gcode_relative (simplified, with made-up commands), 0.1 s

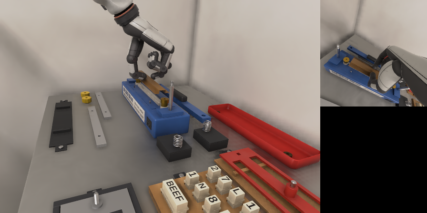R 674 45 101, 3 10 -99, 94 -34 0, 5, tips 24 46 155, 26 82 157, 9 64 89, -14 60 80, -31 59 73. Base. Camera 270 -430 266, 64 67 -38, 73 -68 5

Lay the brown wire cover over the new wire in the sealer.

G91 G1 X0.1 Y-0.4 Z-3.5 A-0.7 B0.1 C-0.4 S0.0
